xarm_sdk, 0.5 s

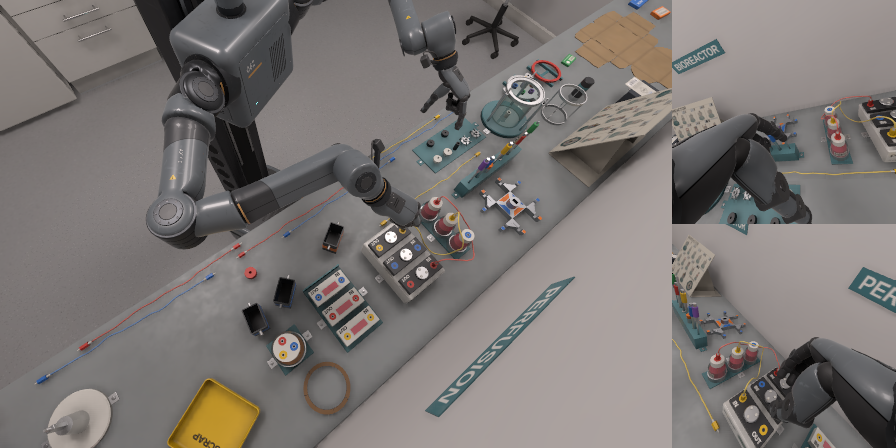R 601 -182 1076, 1 25 -97, 100 -1 1, 32, tips 16 23 124, 26 71 125, 6 71 124, -13 40 66. L 599 174 1068, 0 -25 -97, -100 0 0, 65, tips 17 10 122, 28 -98 125, 6 -44 75, -13 -40 66. Base. Camera 580 -574 1780, -13 38 -92, 89 45 6
right.set_servo_cartesian([601.3, -181.6, 1075.5, 179.4, -14.4, 89.6])
right.set_gripper_position(283)
right.move_thumb(16.4, 22.8, 123.8)
right.move_index(25.7, 71.4, 124.6)
right.move_middle(5.6, 71.2, 124.4)
right.move_ring(-13.1, 40.3, 66.3)
left.set_servo_cartesian([599.4, 174.3, 1068.0, 179.8, -14.4, -90.1])
left.set_gripper_position(574)
left.move_thumb(17.2, 10.2, 122.5)
left.move_index(28.3, -98.3, 125.0)
left.move_middle(5.6, -43.9, 75.2)
left.move_ring(-13.1, -40.4, 66.3)
base.move(0.0, 0.0, 0.0)

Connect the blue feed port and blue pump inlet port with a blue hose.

right.set_servo_cartesian([601.2, -181.6, 1075.5, 179.4, -14.5, 90.1])
right.set_gripper_position(286)
right.move_thumb(16.9, 22.7, 123.3)
right.move_index(25.8, 71.3, 124.7)
right.move_middle(5.6, 71.4, 124.9)
right.move_ring(-13.2, 40.3, 66.4)
left.set_servo_cartesian([584.4, 186.3, 1035.8, 179.8, -11.5, -90.6])
left.set_gripper_position(265)
left.move_thumb(17.3, -15.1, 107.6)
left.move_index(26.1, -74.5, 108.8)
left.move_middle(5.6, -44.0, 75.0)
left.move_ring(-13.3, -40.4, 66.4)
